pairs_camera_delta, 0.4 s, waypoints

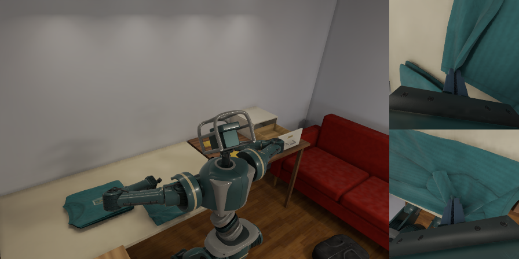R 152 291 1772, -33 89 30, 40 -16 90, 3. L -308 411 1622, -32 57 76, 47 79 -39, 3. Base. Camera 1944, 5 -89 -46

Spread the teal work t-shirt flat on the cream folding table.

R: position x=+10 y=+50 z=+7 rotation rx=-0.1 ry=+0.0 rz=+0.0 grip=-3 | L: position x=+3 y=+11 z=+0 rotation rx=+2.9 ry=-0.9 rz=+1.9 grip=-1 | base forward=+0 left=+0 turn_left=+0.0
